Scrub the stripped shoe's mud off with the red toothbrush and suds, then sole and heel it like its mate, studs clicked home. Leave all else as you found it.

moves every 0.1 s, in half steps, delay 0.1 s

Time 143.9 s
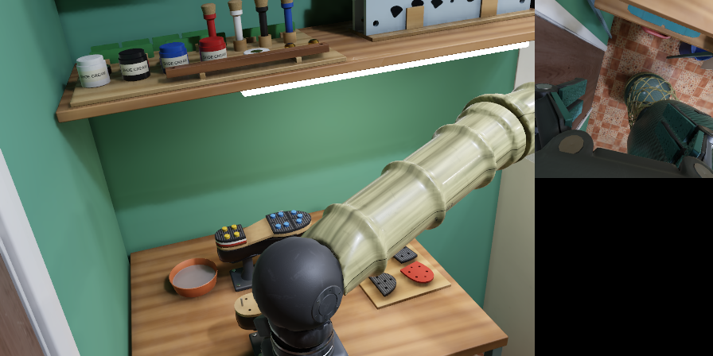C528 R504635340501600500596499527112e602567409

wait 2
R495502505500502502500
R490504512503506506500
R483508521506510509500
R478510530506514513500
R472510539507516517500
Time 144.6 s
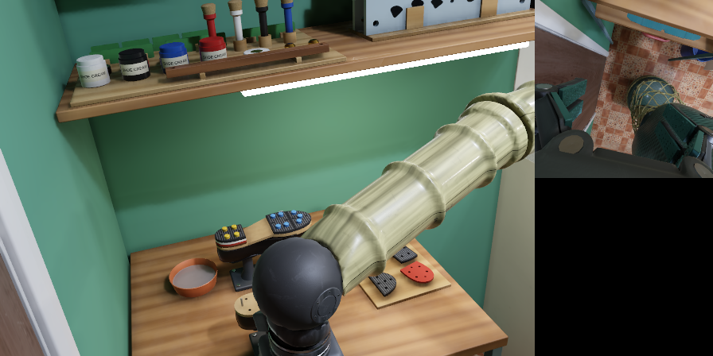C528 R500637345494600504598505520112e604565409

R467512550509520521500
R462510557512522524500
R460508565513524528500
R457506574511524533500
R456500582510524535500
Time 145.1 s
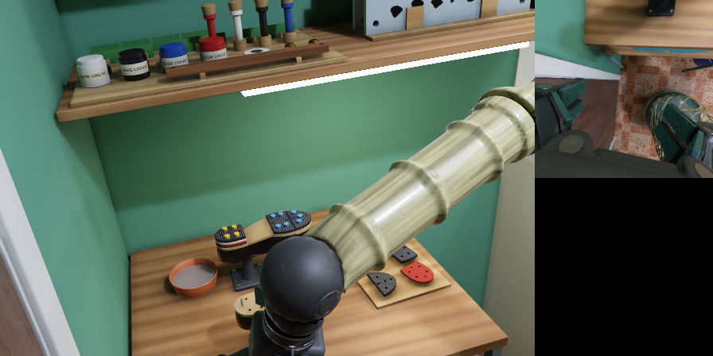C528 R489640361473595517596527501112e610561407

R459494587510522539500
R462490591511520541500
R466484592509518541500
R470478594507516541500e545476489
R478472591505512544500e550472482
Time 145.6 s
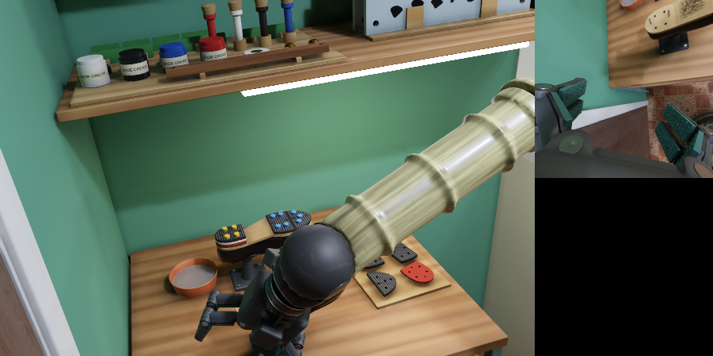C528 R479636387445578531579561488112e620556406

R489472585503506542500e552472484
R498472579500502538500e554474483
R510474573497498535500e556476483
R520476564495492529500e558478483
R531478558492488524500e559480487
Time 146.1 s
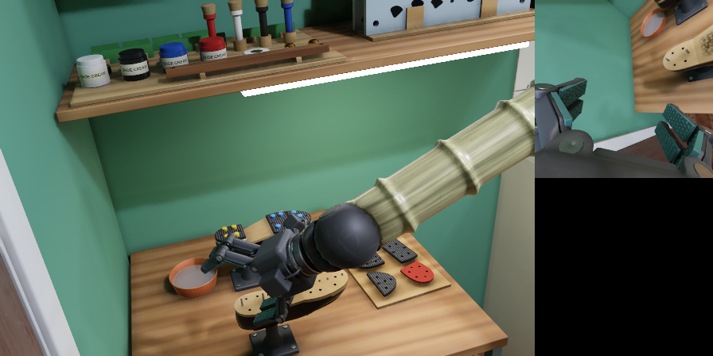C528 R478630406424557531555582486112e631551403

R540478559493486519500e562486494
R544476562494484515500e566496508
R547472565496482513500e568506520
R552472573500482510500e571512529
R559478576503482506500e572520535
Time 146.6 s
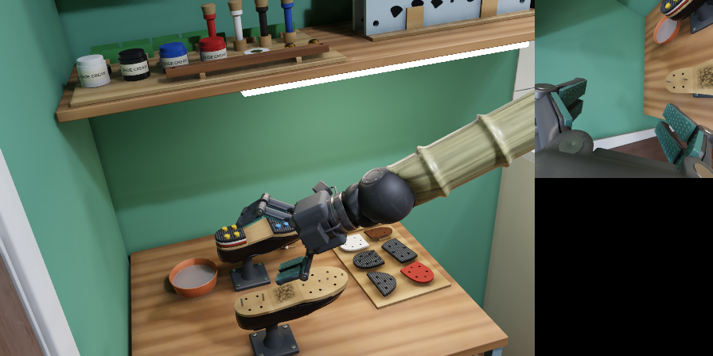C528 R491622425411544514543590490112e653550405

R565486577505482503500e572524535
R569496576504482501500e572526533
R577508575503484495500e570528531
R582520572503486493500e569528529
R586530569505488491500e565528526
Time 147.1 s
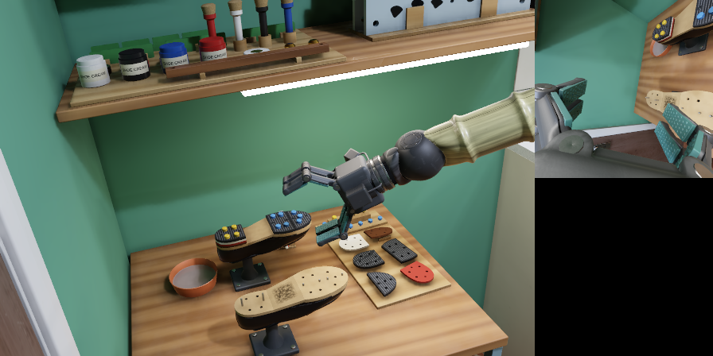C528 R509621444410544503544590499112e669555413

R585536565504490487500e562528521
R587540561502490486500e557530517
R588546559501492484500e555528516
R588548555501494484500e551526512
R583548550499494484500e546524511
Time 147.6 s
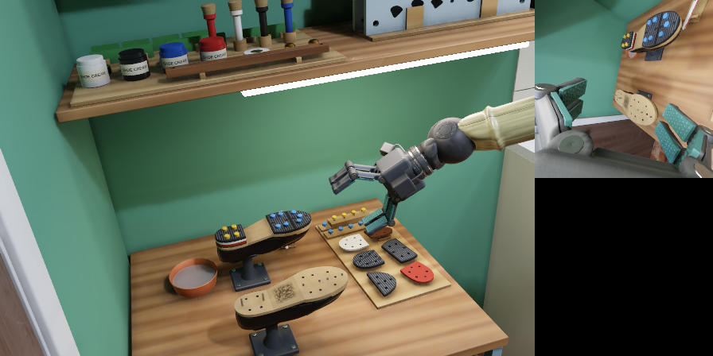C528 R536634463417556495555583506112e690566421

R580548544499496484500e540524510
R575548541499498484500e537522506
R568544536499498484500e531520505
R559538529500498486500e527516504
R552534524500500488500e523512502
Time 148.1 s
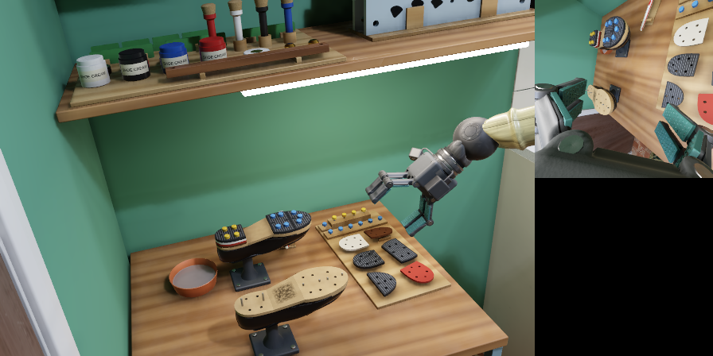C528 R555645473425566493565576507112e699572423

R544528519500500488500e518510501
R535522517500500490500e512510502
R524518512
R515510506499500496500
R506504501
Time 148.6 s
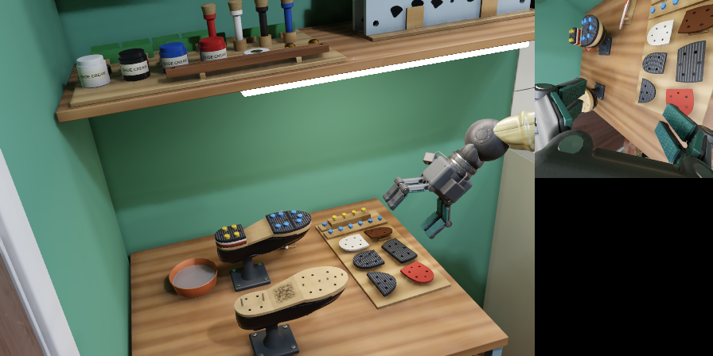C528 R566652478430571492571570507112e705575423

hold
hold
hold
B502500500
B512500501
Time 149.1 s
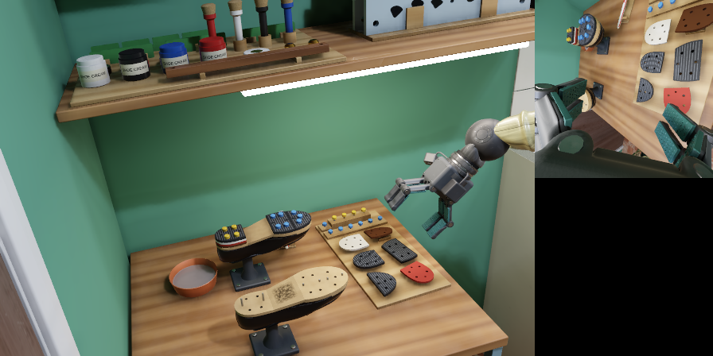C528 R566652478431572492571570507112e704575423

B528500502
B541500503
B546500503
B543500503
B532500503
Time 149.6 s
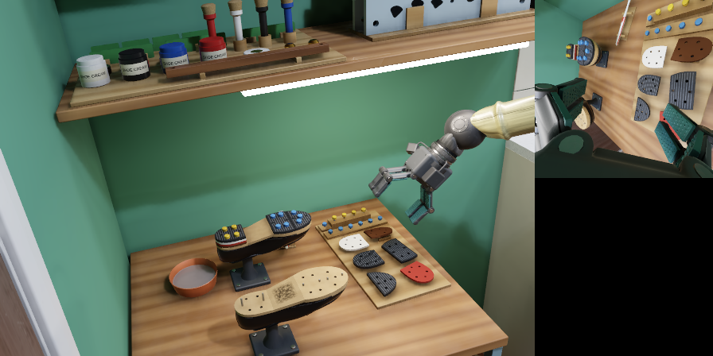C528 R559652498431572492571570508112e698575444

B517500502
hold
hold
hold
hold
